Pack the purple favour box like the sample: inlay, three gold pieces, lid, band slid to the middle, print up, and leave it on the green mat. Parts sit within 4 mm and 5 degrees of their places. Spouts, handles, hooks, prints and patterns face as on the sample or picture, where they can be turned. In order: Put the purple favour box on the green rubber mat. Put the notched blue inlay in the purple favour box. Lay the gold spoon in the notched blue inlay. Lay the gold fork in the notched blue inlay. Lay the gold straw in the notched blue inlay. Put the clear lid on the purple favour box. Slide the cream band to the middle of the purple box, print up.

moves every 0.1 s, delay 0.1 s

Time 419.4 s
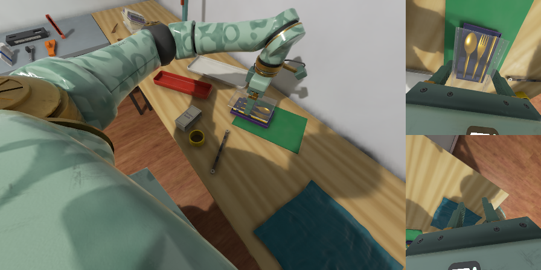C559 R608562190500600500482500402040e590532124 L542592338500600500450500413085e471546341

L503500497
L504500496501501500500
L503501496
L503501496
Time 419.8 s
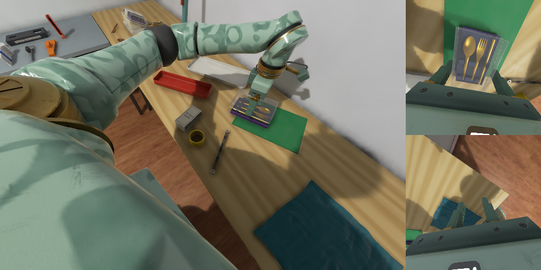C559 R608563190500600500482500402040e590532124 L544593336500600501449501414085e473546341

L502503497
L501504499
L500504500e500507498
L499504500
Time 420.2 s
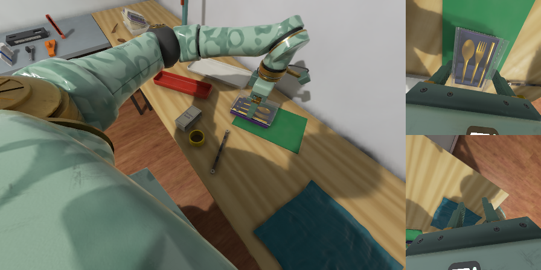C559 R608563190500600500482500402040e590532124 L545594336500600500449500414085e474548340

L499505500
L499505499
L500505499
L500504500
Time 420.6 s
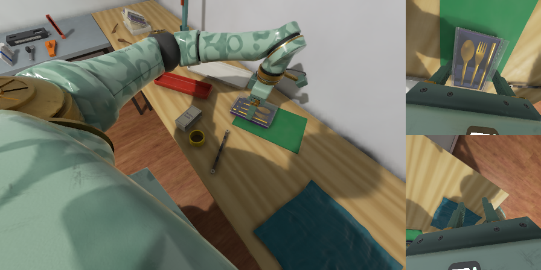C559 R608563190500600500482500402040e590532124 L545597336500600500449500414085e473550340

L500504500
L499504500
L499504500
L500505500
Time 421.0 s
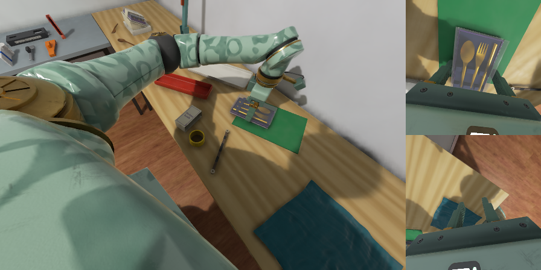C559 R608563190500600500482500402040e590532124 L545599336500600501449500414085e473551340

L500505499
L499504499
L499499500
hold
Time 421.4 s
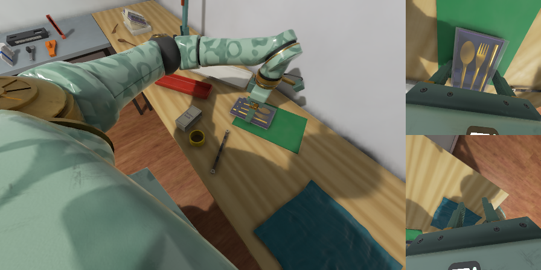C559 R608563190500600500482500402040e590532124 L545600336500600501449500414085e473551340

L500500500
hold
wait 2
L496499502
L492499504
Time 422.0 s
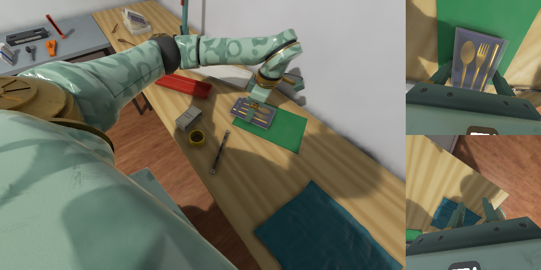C559 R608563190500600500482500402040e590532124 L544600336500600501449500414085e473551340

L490499505
L490499505
L490499505
L492499505
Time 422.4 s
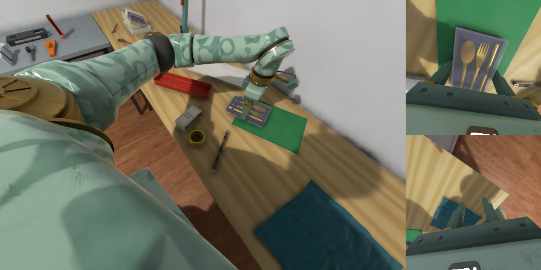C559 R608563190500600500482500402040e590532124 L540600339500600501449501414085e468551341

L495499503
hold
hold
hold
L500499499500500500513
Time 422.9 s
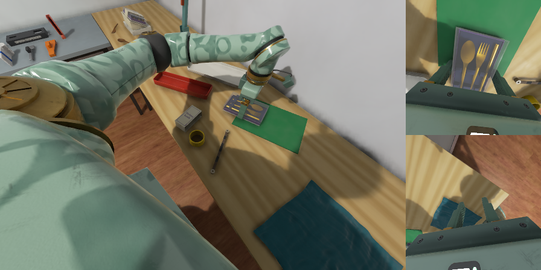C559 R608563190500600500482500402040e590532124 L539600339500600501449500414085e467551341

hold
hold
hold
L499494500
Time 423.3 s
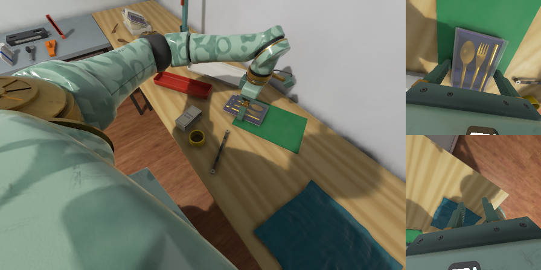C559 R608563190500600500482500402040e590532124 L539600339500600500449500414098e467551341

L499485500
L494478499498501498511
L484476496496502494500
L471481493494503491500
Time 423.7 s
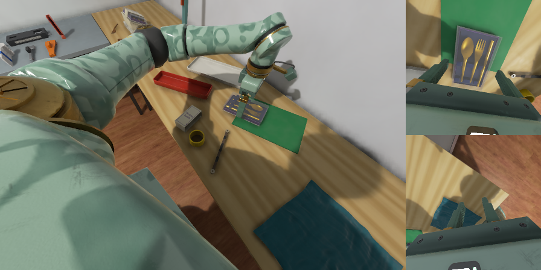C559 R608563190500600500482500402040e590532124 L535591339504600498448500415109e462547343

L459490490493504491500
L451496489493504491500
L448498489493503492500
L448499489494503493500
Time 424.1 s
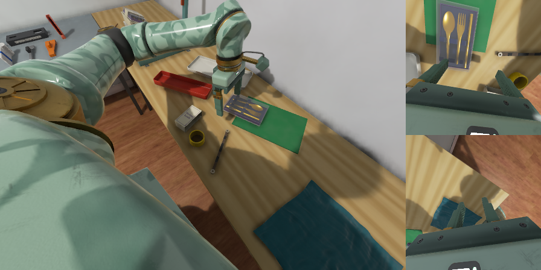C559 R608563190500600500482500402040e590532124 L516589334518598488443500418109e435549342

L449499489494503493500
L450500489493503492500
L455500489492503492500
L464502490493503493500
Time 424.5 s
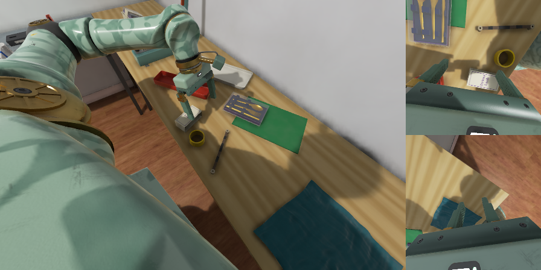C559 R608563190500600500482500402040e590532124 L495589329528593478439500421109e408539332

L475507493495502494500
L485508497497501497500
hold
hold
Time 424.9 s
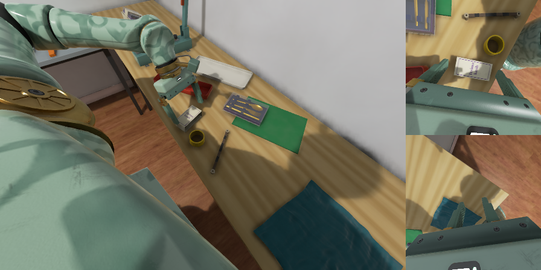C559 R608563190500600500482500402040e590532124 L487591327533591473437500422109e400531326

hold
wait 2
L498506498500499500497
L497513498
L498515498500499500500
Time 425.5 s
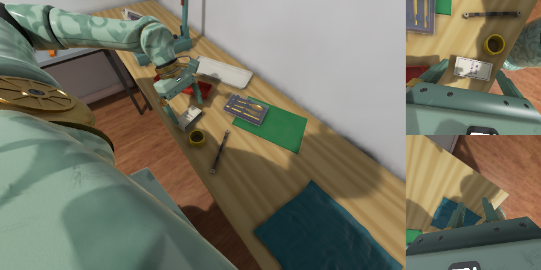C559 R608563190500600500482500402040e590532124 L487593327533591474438500422109e400531326

L499514499
L499513499
L500511500
L500506500500500500497
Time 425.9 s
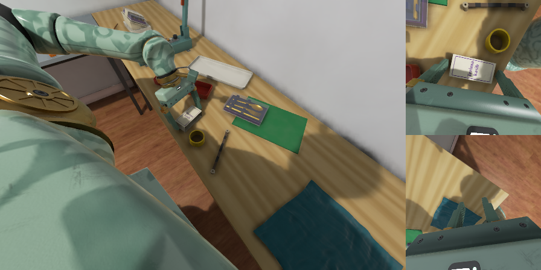C559 R608563190500600500482500402040e590532124 L487600326533591474438500421106e400532327

hold
L499500499500500500497
hold
L500499500500500500497
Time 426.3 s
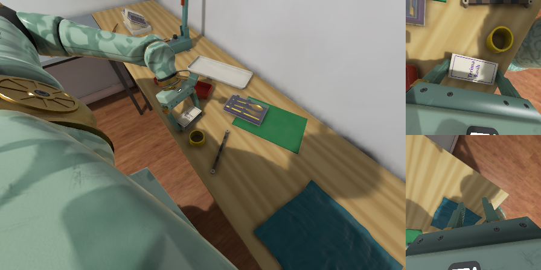C559 R608563190500600500482500402040e590532124 L487601326533591474438500421100e400532327

hold
L500499500500500500497
hold
L500500500500500500497
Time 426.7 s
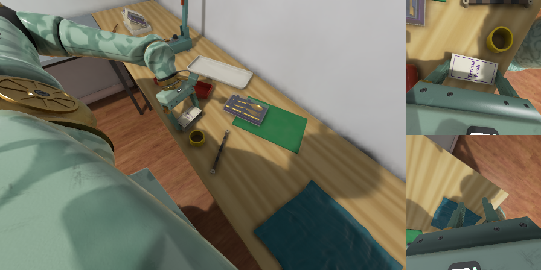C559 R608563190500600500482500402040e590532124 L487601327533591474438500421094e400532327

hold
L500500499500500500497
hold
L499500500500500500497
L499500500500500500497
L500500500500500500497
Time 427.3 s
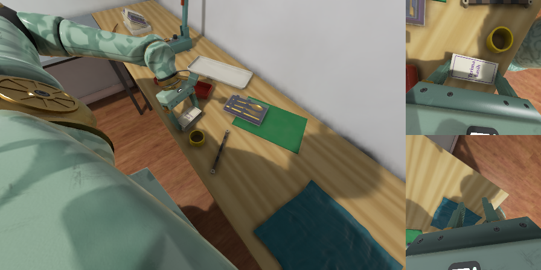C559 R608563190500600500482500402040e590532124 L487601327533591473438499421090e401532327

L500500499500500500497
L500500499500500500497
L500500500500500500497
R498500505 L500495500500500500497
R495502513500501502500 L500486500
R491505524501502504500 L504478505500499500497
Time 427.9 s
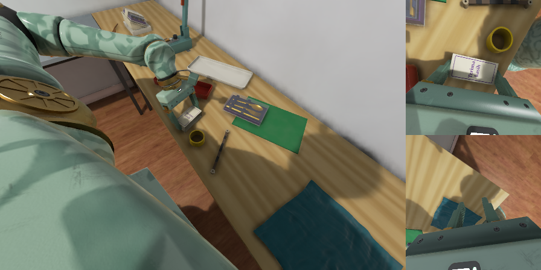C559 R607563192499600500482500402040e592531126 L487599326533591473438499421090e400532326

R488507535501503505500 L513475513501497499500
R485508543501503505500 L523478521500496499500
R484509547502503506500 L531485529500496500497
R484509548502504506500 L535491533500497500500
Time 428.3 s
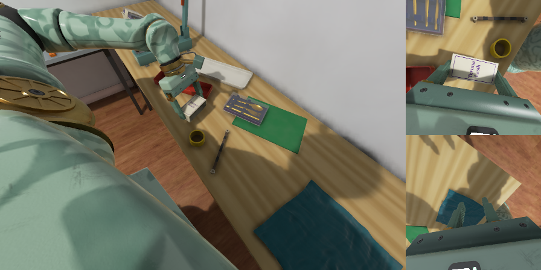C559 R602566208492600501478499403040e602527139 L494589334535590475442500419090e407539331

R484509548502504506500 L537493533501496500500
R484509548503504506500e518496540 L536498532501496500500
R484509548503504506500e515497541 L532505530501496500500
R483509548503503506500 L525513523501496500500
